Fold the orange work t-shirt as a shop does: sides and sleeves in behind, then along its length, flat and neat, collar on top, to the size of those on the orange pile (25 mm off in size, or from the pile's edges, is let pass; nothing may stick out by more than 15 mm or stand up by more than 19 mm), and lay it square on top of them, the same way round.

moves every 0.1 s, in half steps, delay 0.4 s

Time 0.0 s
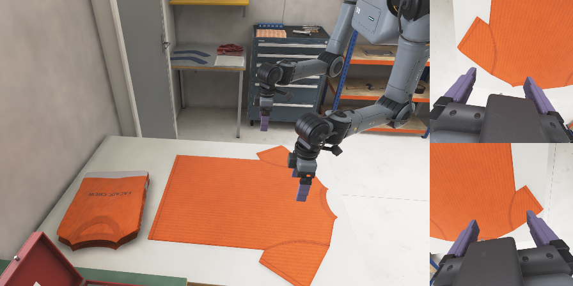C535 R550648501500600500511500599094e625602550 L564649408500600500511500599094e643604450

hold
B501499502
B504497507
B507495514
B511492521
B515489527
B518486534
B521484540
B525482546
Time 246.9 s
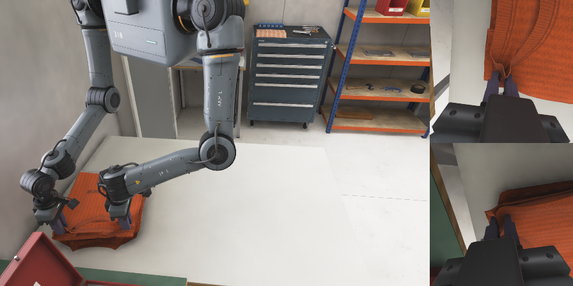C535 R369691401500600500496500600015e398609482 L423691406500600500496500600014e500606401

R500488500 L500488500
R500480500 L498482500
R500476500 L498476502
R498474500 L500474502
R500474502 L500476502
R500476506 L500478506
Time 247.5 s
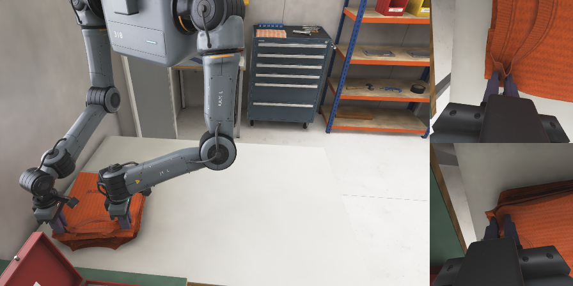C535 R369688402500600500496500600014e398609483 L423689406500600500496500600014e500606402

R499482514500500500497 L499480512
R500486522 L499484518
R500488526 L499488520500500500497
R499492520 L499492520500500500497
R499496516 L499496516500498500497
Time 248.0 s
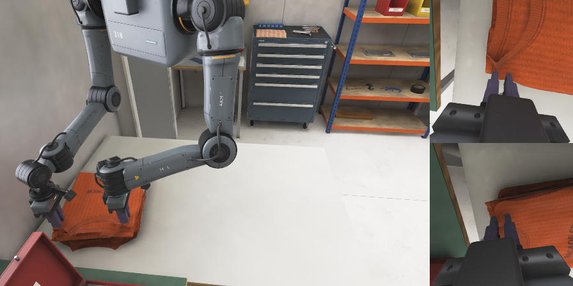C535 R369682403500600500496500600014e398610487 L423682407500600500496500600014e500607406

L499498508
hold
R500500500
hold
hold
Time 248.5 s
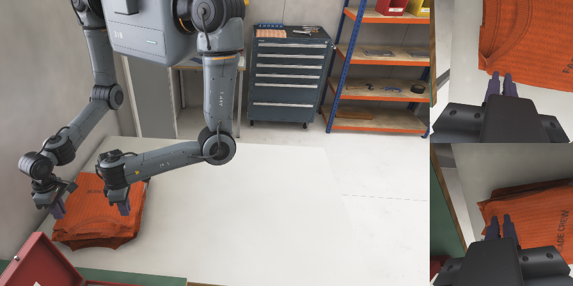C535 R369680408500600500496500600011e399610492 L422680412500600500495500600011e500608410

hold
R500506500498500500500 L500504500
R498512500496500500500 L500510500498502500500
R498518500494500500500 L502516500494500500500
R498520500492500501500 L502520500492500501500
R498524500492498499500 L502524500492500499500
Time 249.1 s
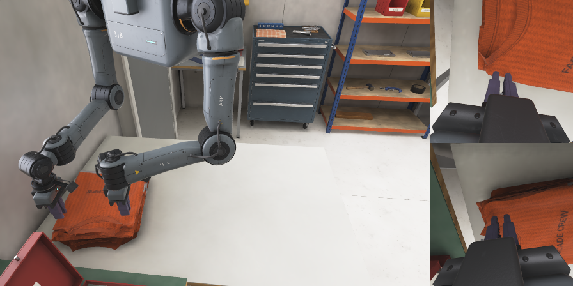C535 R368680408500600500496500600011e399610492 L422681412500600500495500600011e500608410

R498528500492500499500 L500526502492500499500
R496530500490500501500 L500526500490500501500
R498528500490500501500 L502528500490500501500
R498526500492500501500 L502526500492500501500
R496522500492500501500 L500520500494500500500
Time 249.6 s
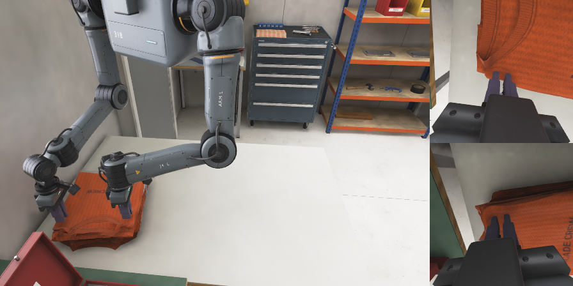C535 R368686408501600493496507600011e403610492 L422687412501600493495507600011e500607404

R498518500494500498500 L502516500494500500500
R500514500496500498500 L502512500496500500500
R498508500 L502508500
R500508502
hold
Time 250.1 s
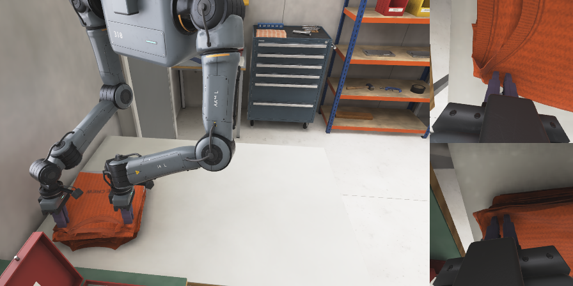C535 R367693408501599485495515599011e407610492 L423693412500599485495515599011e499605398

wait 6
R500506500494500500505 L502506498492500499505
R500506496490500501513 L504504496488500499513
R500506494 L503504492
R499504490500500500521 L503506488502500500521
R501506488504500500500 L503506492506500500500
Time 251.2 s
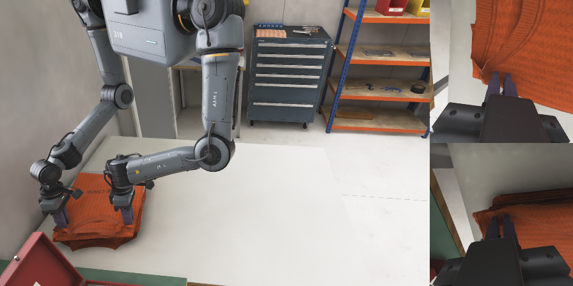C535 R367693408501599484495516599012e408610492 L423693412500599484495516599011e498605398

R500508496506500502515 L502508498508500499509
R500508498508500501500 L502508496506500500500
R500510500508500499509 L504508498506500500509
R500508496506500500500 L504508494506500500500
R502508500506500500508 L504508498506500500508
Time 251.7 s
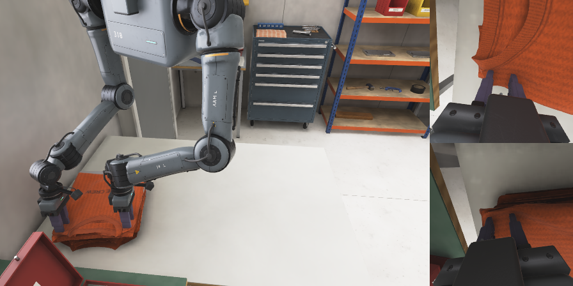C535 R367692405501598482495518598038e407610490 L423692409501598483495517598037e499604397

R502508496504500500500 L504506494504500500500
R500508498504500500508 L504508498504500500507
R502508496 L504506494
R502508498502500502505 L504508496502500500505
R502508496502500502500 L504506494
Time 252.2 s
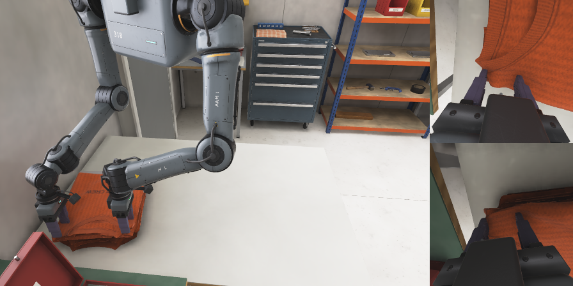C535 R367692403501599488496512599056e404610487 L423692406500599489495511599056e500604398

R500508498502500500500 L504506496
hold
hold
L504506498498500498500
hold
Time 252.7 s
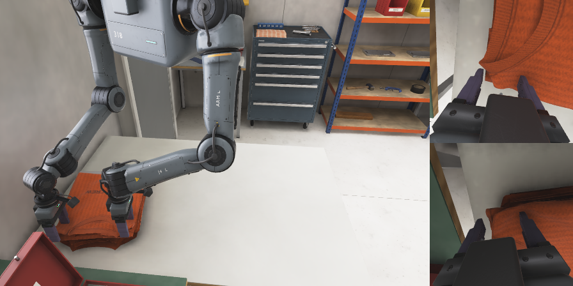C535 R367693401500600492495508600068e401609484 L423693405500600492495508600068e500604397

hold
R502498500498500500500 L504498498
R502488500500500500500 L504488498500500500500
R500478498502500500500 L502478498502500500500
R500468498504500500500 L500468498504500500500
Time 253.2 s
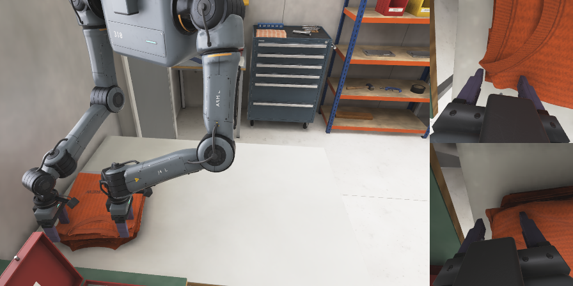C535 R367693401500600493496507600068e401609484 L423693405500600493496507600068e500604397

R500460498504500500500 L498460500504500500500
R500460500506500500500 L500460500506500500500
R500462500506500500500 L500462500506500500500
R498464500506500502500 L500464500504500500500e487512541
R500472500 L498472500504500500500e485512545
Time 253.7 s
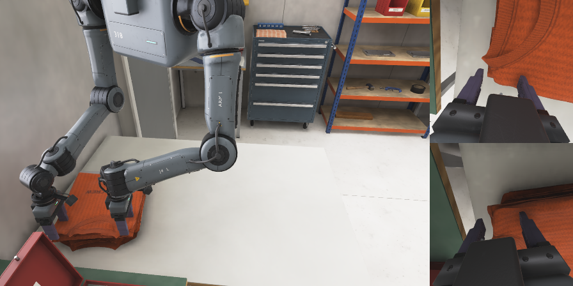C535 R367687401500600495495505600068e400609485 L423687405500600495496505600068e501606401

R500482502502500500500 L500482500e485508539
R500490500 Le492504523
R500498500502500500500 L500498500
hold
L500500500
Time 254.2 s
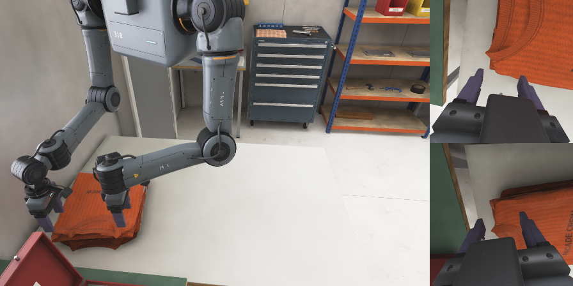C535 R367677401500600499495501600068e397609485 L423677405499600500496500600068e498609411

hold
R500500506 L500500506
R499500512 L501500514e503502518
R498502522 L502502522e506504530
R498502528 L502502528e508506532
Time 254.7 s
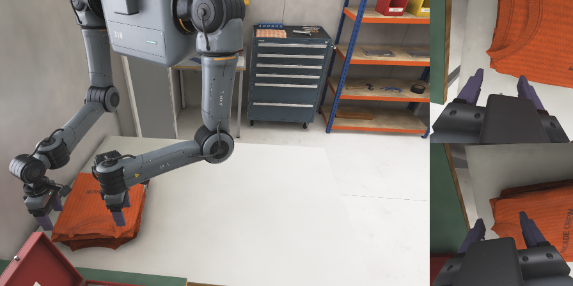C535 R367677401500600500495500600068e397609485 L423676405500600500496500600068e498609413

R496500528 L500500528e510504531
R496500526 L500500526e512502527
R498500522 L502500522e511500517
R499500516 L501500516e509500511
R498500506 L501500508e504500506
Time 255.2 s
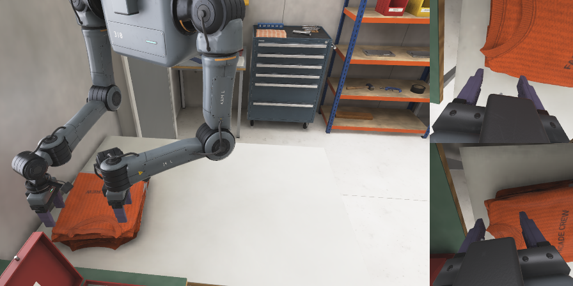C535 R367677406500600500495500600068e398610491 L423677410500600500496500600068e500610420

hold
R500500500
hold
R500502500500500500491 L500500500500500500493
R500504496 L500504496
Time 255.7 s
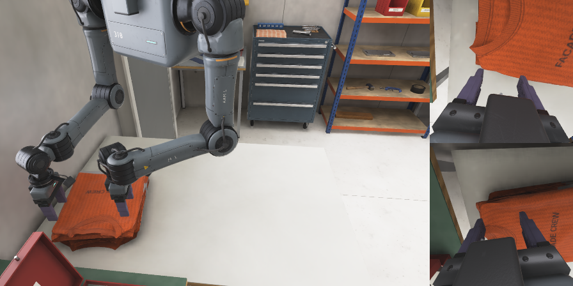C535 R366677411500600500495500600068e398611494 L423677414500600500496500600068e501611423

R502506494500500500476 L500508494502500500479
R503510490 L499510490
R503514488500500500460 L499514488500500500463
R503518486 L499518486
R503520486500500500460 L499520484500500500477
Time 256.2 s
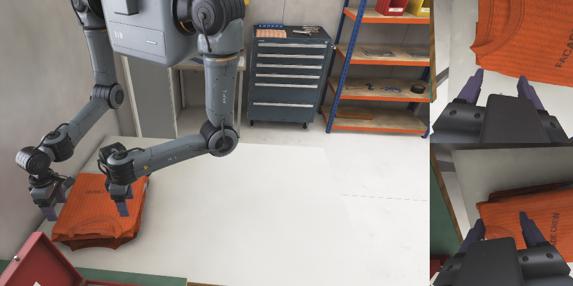C535 R366677410500600500495500600068e398611493 L423677414500600500496500600068e501610421

R503524490500500500460 L499522486
R503526490498500500465 L499526488500500500491
R503528492 L499528490
R503528492500500500480 L499528492
R502526494 L498526494
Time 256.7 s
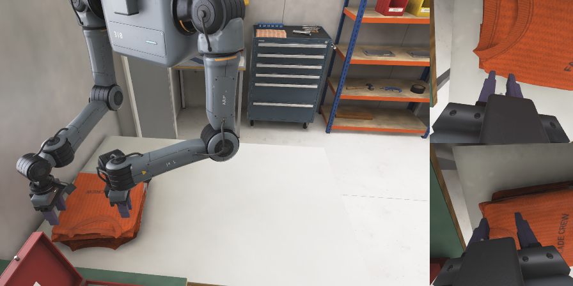C535 R367682407500600500495499600037e398610489 L423682410500600500496500600019e502609413

R502524496 L498524498
R502522500 L500522498
R500520502 L502520498500500500497
R500516500 L502516500
R500510500 L500510500
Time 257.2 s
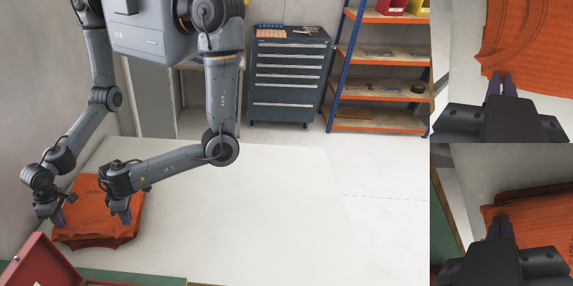C535 R368689405500600500495500600006e399609485 L423689408500600500496500600010e502608407

R500508502 L500506500
hold
L502504500500500500503
hold
hold
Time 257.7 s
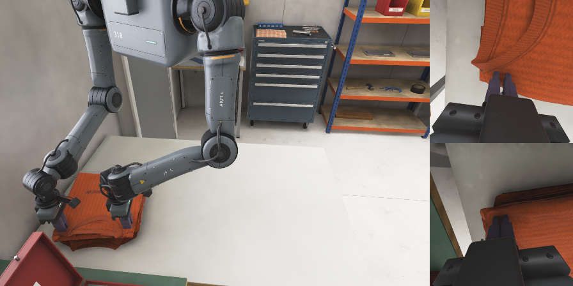C535 R368693404500600500495500600006e399609484 L423693408500600500496500600006e501607405

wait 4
R500504500 L502504498
R500504498 L502504496
R502504496 L502504494
R502504496 L502504494
R502504494 L501504492
L501504492498498500500
R502504494
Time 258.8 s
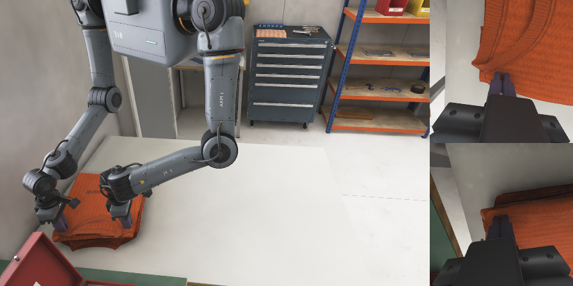C535 R368693404500600500495500600006e399609483 L423693408500600501496499600006e501607405

hold
hold
hold
R500502496 L502500496
R500500498
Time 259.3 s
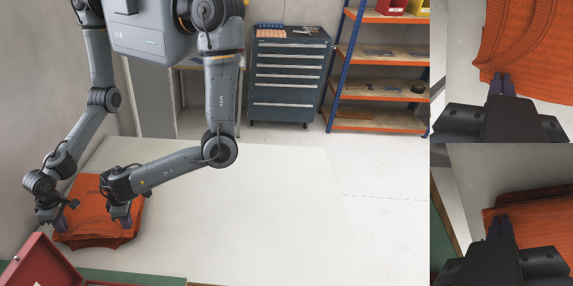C535 R368693404500600500496500600006e399609483 L422693407500600501495499600006e501607405

L502500496
R502502496
R502502494 L502500496
L502500494
R500502494 L502502494
R501502492 L502502494
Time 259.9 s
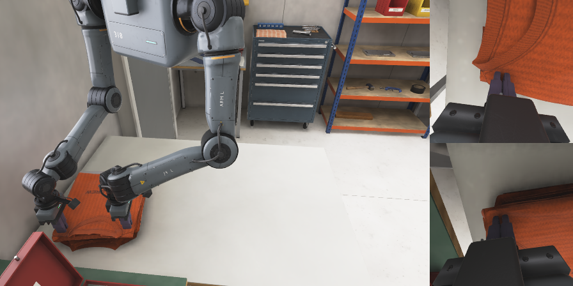C535 R368693404500600500495500600006e399609483 L423693407500600500495500600006e501607405

hold
hold
R500502498
hold
hold
